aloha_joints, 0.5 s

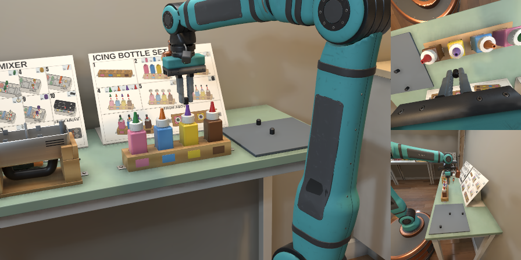R joints 6 -12 112 -1 81 16, 525 -54 162, 0 -1 -100, 38 92 -1, 15. Camera -494 848 506, 70 -64 -31, -68 -73 -4
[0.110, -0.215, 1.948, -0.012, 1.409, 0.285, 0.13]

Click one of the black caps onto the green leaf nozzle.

[-0.188, -0.174, 1.834, 0.000, 1.485, 0.582, 0.00]
